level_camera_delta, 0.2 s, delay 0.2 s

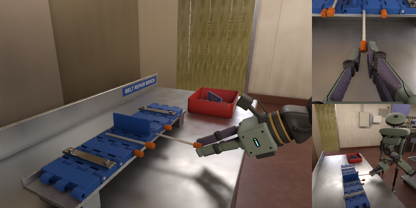R 114 258 437, -76 51 40, 46 0 89, 13. Base. Camera 302, 0 32 95, 100 1 0

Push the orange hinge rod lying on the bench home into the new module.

R492492503497500493495 B500500500
